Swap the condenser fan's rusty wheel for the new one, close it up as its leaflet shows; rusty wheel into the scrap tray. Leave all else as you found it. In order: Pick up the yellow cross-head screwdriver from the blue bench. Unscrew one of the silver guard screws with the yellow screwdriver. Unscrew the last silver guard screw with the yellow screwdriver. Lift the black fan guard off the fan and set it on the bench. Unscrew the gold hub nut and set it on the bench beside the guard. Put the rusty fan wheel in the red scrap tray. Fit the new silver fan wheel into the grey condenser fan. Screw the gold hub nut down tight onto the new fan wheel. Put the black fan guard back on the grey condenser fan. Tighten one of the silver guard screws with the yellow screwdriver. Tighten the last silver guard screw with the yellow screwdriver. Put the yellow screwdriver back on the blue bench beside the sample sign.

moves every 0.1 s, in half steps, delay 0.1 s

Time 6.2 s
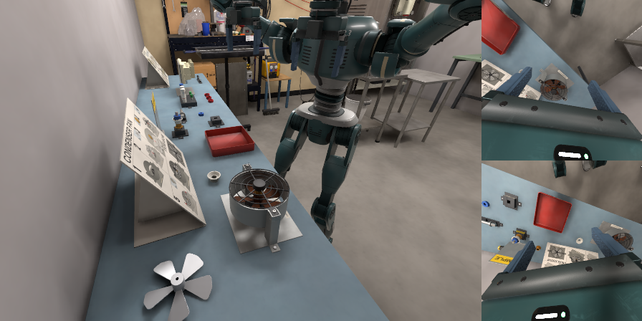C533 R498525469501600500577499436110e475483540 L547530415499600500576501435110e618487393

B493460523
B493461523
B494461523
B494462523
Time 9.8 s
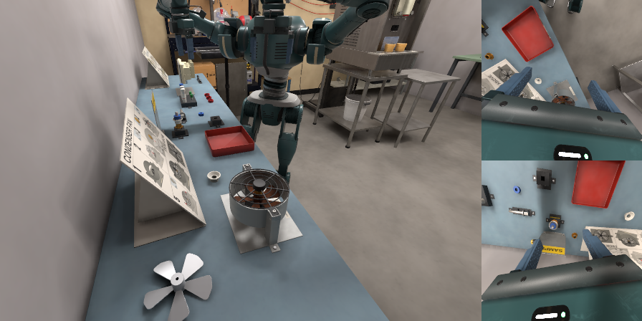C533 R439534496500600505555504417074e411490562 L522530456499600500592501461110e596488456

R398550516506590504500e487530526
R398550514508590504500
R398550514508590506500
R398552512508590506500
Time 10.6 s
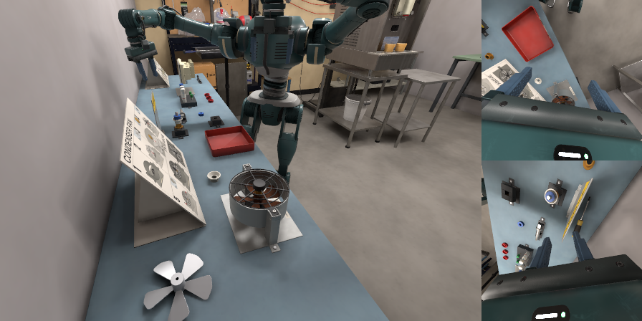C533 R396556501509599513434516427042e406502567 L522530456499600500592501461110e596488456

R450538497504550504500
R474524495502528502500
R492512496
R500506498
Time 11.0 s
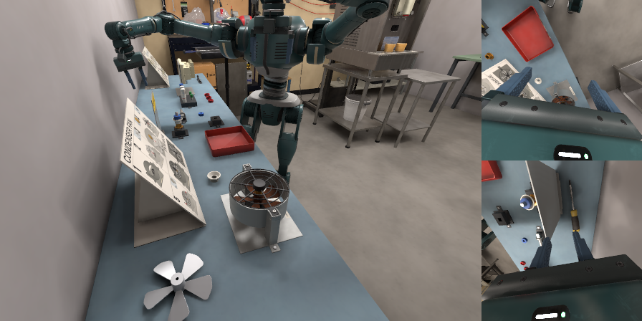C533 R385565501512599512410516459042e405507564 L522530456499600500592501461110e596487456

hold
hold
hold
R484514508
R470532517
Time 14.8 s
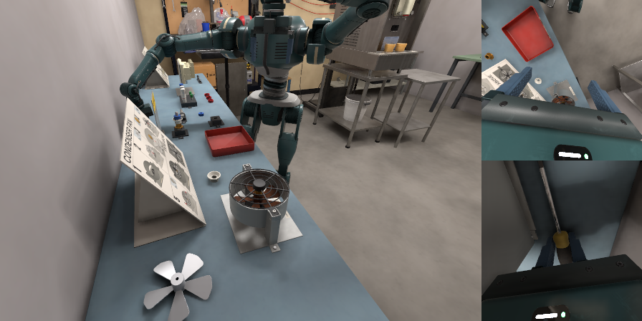C533 R378621505511599511410515459027e405529555 L522530456499600500592501461110e596487456

hold
hold
R500472500
R500438500
R500402500
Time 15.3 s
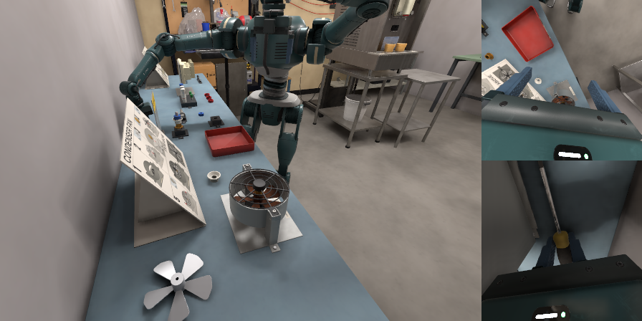C533 R378618505511599511410515459027e405528555 L522530456499600500592501461110e596487456

R500384500
R500372500
R500372500
R500372500
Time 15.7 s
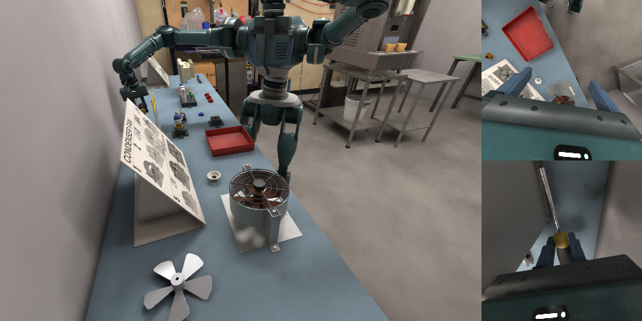C533 R378593505511599511410515459027e404520563 L522530456499600500592501461110e596487456

R500376500502502498500
R504396498500506498500
R512420494498516496500e502474500
R536444481498536490500
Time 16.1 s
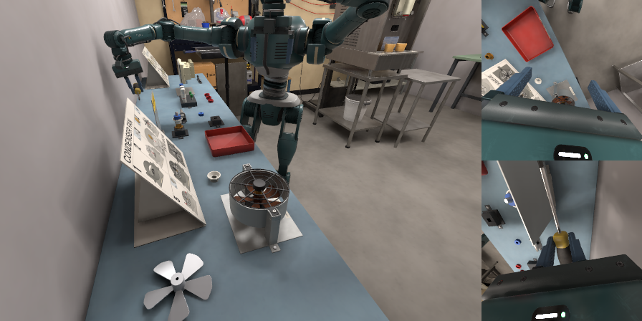C533 R379569505512599510409515461027e404514567 L522530456499600500592501461110e596487456

R561462469496556482500
R581476460496568478500
R589484458497572474500
R593488456501572470500
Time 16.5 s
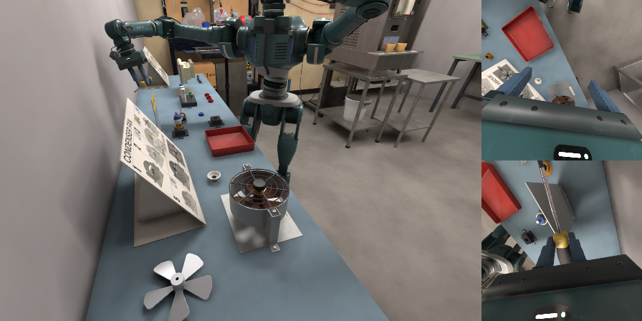C533 R392562498527596500404527499027e404511568 L522530456499600500592501461110e596488456

R593490454503572468500
R593494454507570466500e500502510
R593496454509570462500e500500508
R593494454513568458500
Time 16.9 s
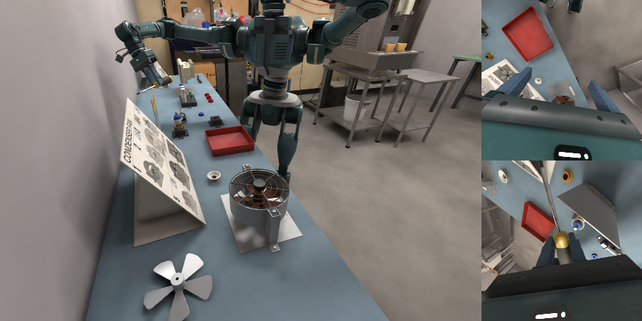C533 R412560489545588486425546547027e404513570 L522530456499600500592501461110e596488456

R591494456515566458500
R591496456519562456500
R593496454521560452500
R593496454523558449500
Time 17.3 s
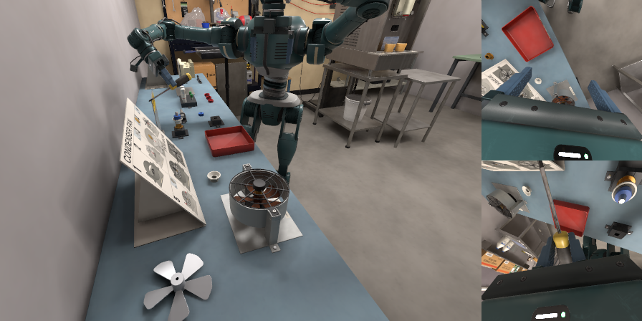C533 R431559481561574472470554579027e404514571 L522530456499600500592501461110e596488456

R591496456525556447500
R589496456527550445500e500502482
R591496456529546443500e499502476
R589496456531542443500e499508472
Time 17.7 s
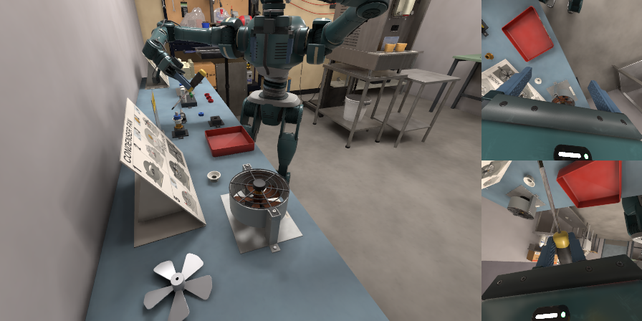C533 R450558471573555459521538590027e404515568 L522530456499600500592500461110e596488456

R583498460531538443500e501510466
R567500467525530451500e501512468
R549500475519520464500e501512474
R526500487510510480500e500512488
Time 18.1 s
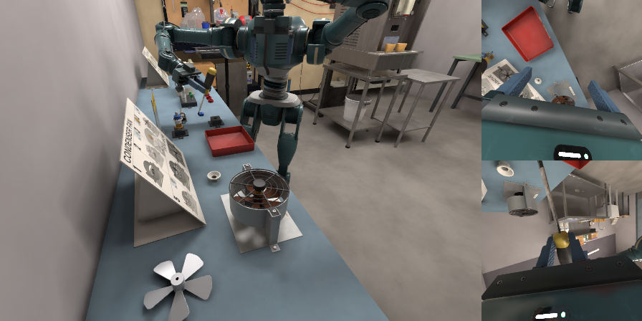C533 R466557464579537451551505586027e404517562 L522530456499600500592501461110e596488456

R508502496504504494500
hold
hold
hold
B500501499
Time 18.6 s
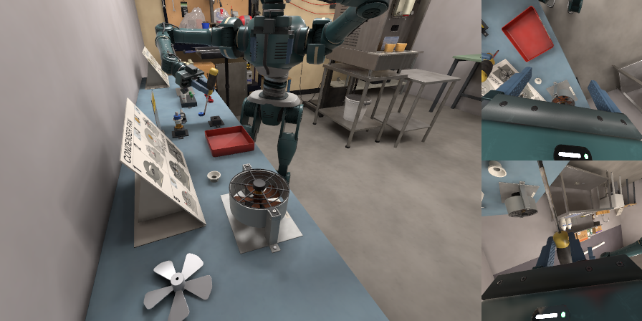C533 R468557463579534450554500584027e404518560 L522530456499600500592501461110e596487456

B501503498
B502505496
B502508494
B503510492
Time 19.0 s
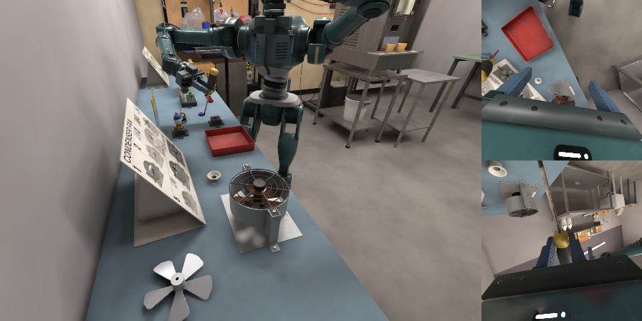C533 R469557463579534449554500584027e405518560 L522530455499600500592501461110e596487455

B504513491
B505515489
B505517487
B506518485
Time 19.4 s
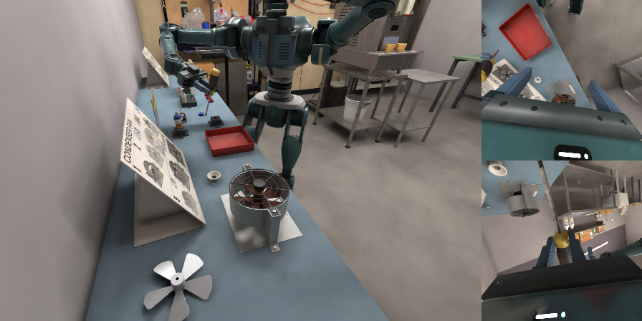C533 R470557461577534447557500582027e409518560 L524530452499600500591501458110e598487450

B506520484
B507523483
B508525482
B509526480
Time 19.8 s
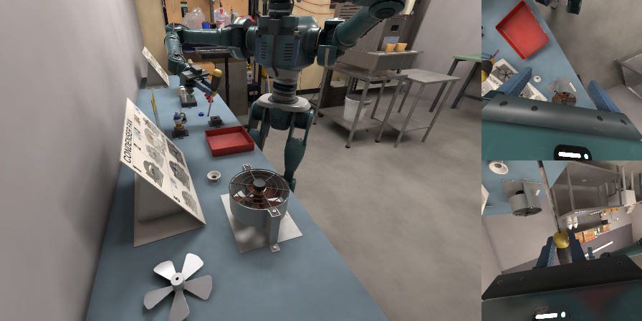C533 R473557458575534443561500579027e416518560 L526530447499600500589500454110e599487442

B509528478
B509530477
B510532476
B511533475
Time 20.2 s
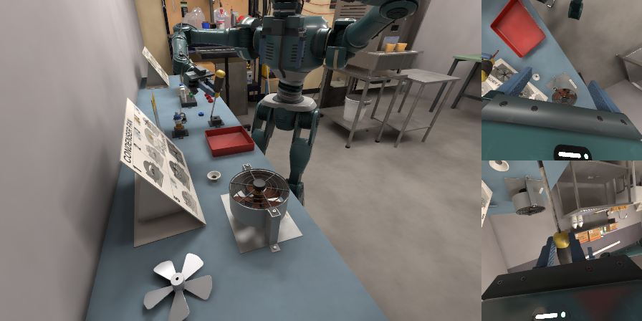C533 R476557455571534438566500575027e426518560 L528530440499600500585500448110e601487431

B511534473
B511535473
B512537472
B513538471
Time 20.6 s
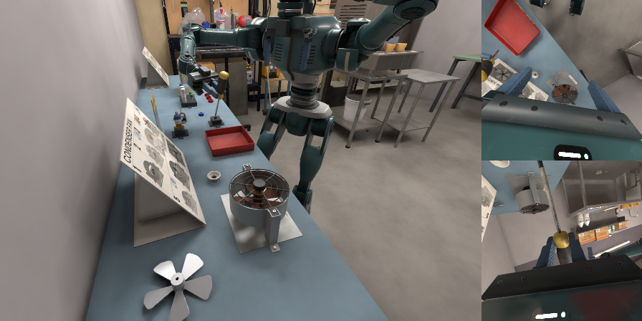C533 R479557450566534433571500570027e437518559 L530530431499600500581500442110e603487416

B513539470
B513540469
B513540469
B513540469
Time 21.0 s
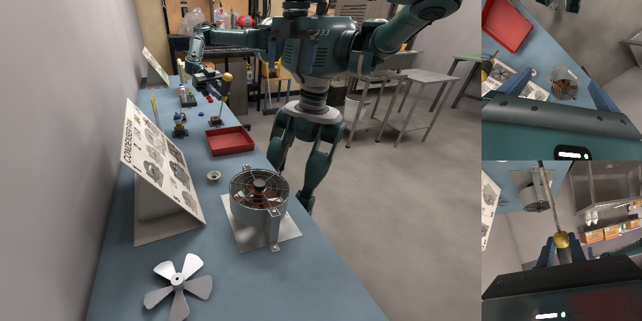C533 R483557444560534428577500563027e451518556 L532530420499600500576500435110e603487400

B513541468
B513541468
B514542468
B514542468
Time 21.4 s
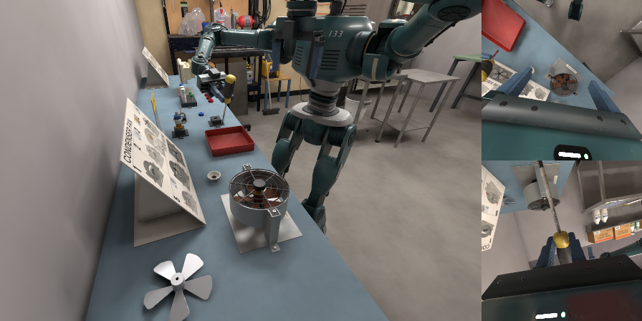C533 R486557438553534422583500556027e464518552 L533530410499600500569500428110e601487383

B514542468
B514542468
B514542468
B513541469
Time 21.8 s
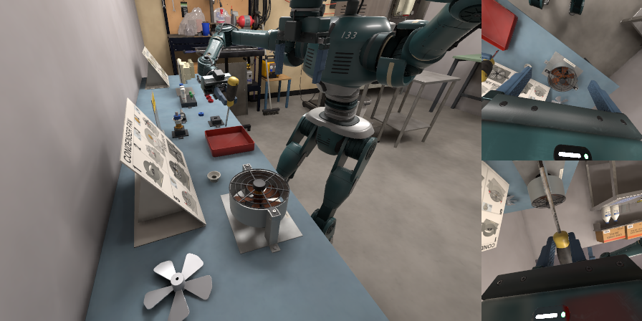C533 R489557430545534418588500548027e478518547 L533530398499600500562501422110e598487365

B513540469
B513538470
B513538471
B512537471
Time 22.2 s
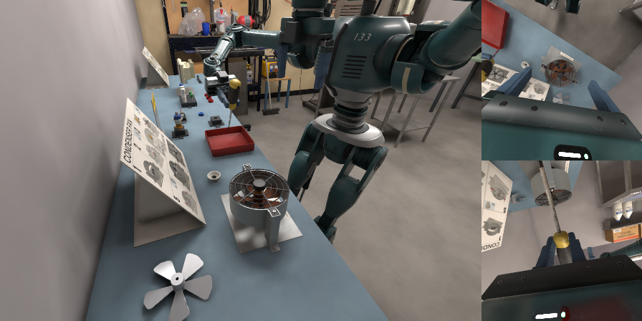C533 R491557424538534414592500540027e490518541 L531530388499600500555501416110e594487349

B511536472
B511535473
B511535474
B511533475
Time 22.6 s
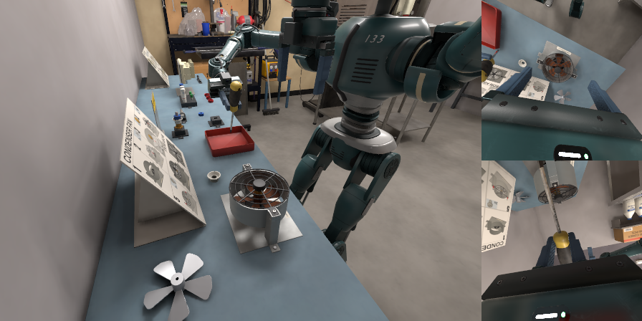C533 R492557418530534411595500532027e501518534 L530530378499600500548500412110e588487334

B510532476
B509529477
B509528479
B509526480
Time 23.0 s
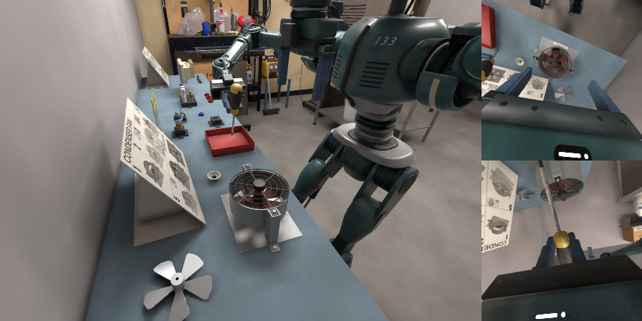C533 R493557412524534409597500526027e510518528 L527530370500600500542501409110e583487322

B508524481
B507523482
B506521484
B505518486
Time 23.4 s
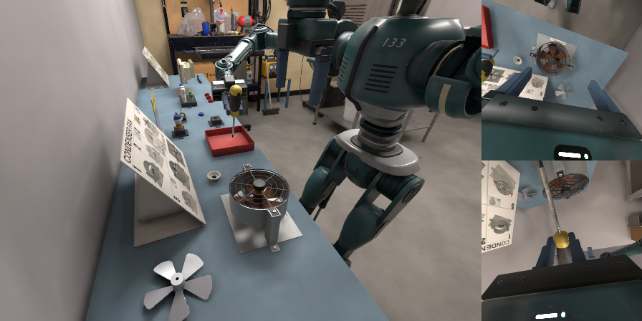C533 R493557408519534408598500520027e516518522 L525530364500600500537500407110e578487313

B505516488
B505515489
B504512491
B503510492
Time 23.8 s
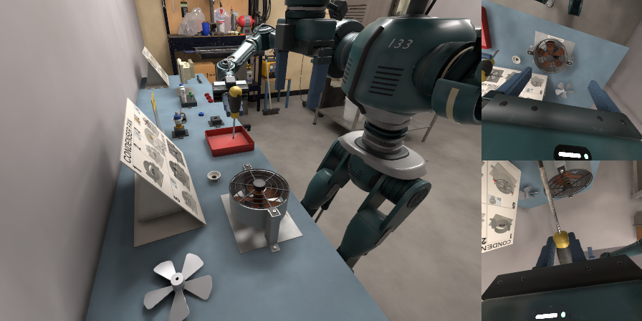C533 R493557405516534407599500517027e521518518 L524530360500600500533501406110e574487307

B502507494
B501505496
B501503498
hold
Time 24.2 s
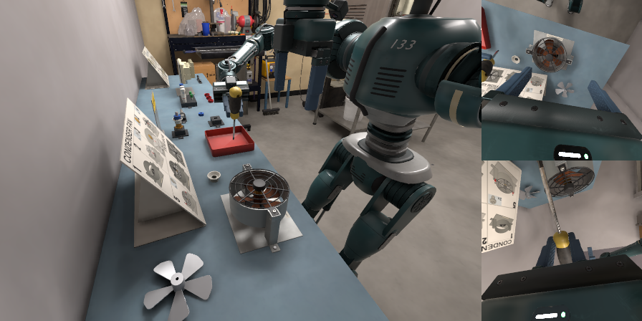C533 R493557404515534407599500515027e523518516 L523530359500600500532501405110e572487304

hold
hold
hold
hold
R492534506 L490502510502478500460
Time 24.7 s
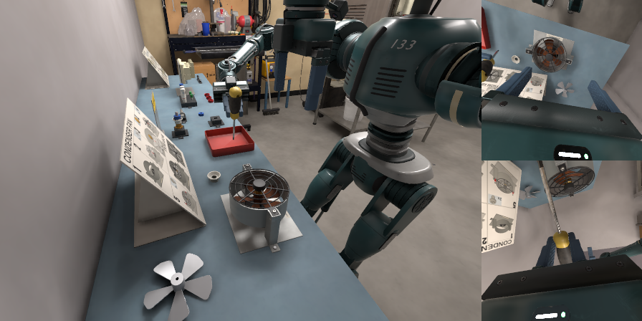C533 R493557404515534407599500515027e523518516 L523530359500600500532501405110e572487304

R484566514500502500500 L478502522506452500460
R480578518 L469504537508428500460
R484568516 L463506543510412498461e481484532
R492544510500502502500 L461506547512404496500e479482536
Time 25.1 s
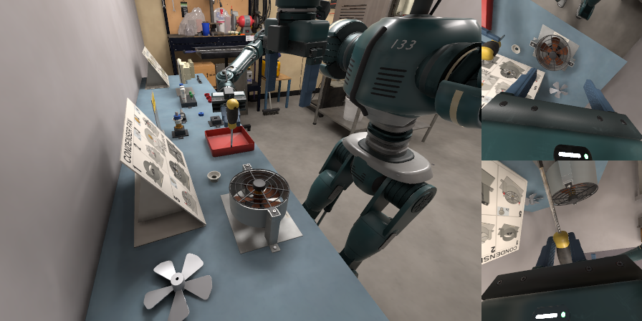C533 R490568406514534407599500515027e522523515 L519531363499600504559503419088e570486307

L459506547514402494500e479484536
L459508547512402494500
R500500500 L459510547512402492500
L459510547514402488500
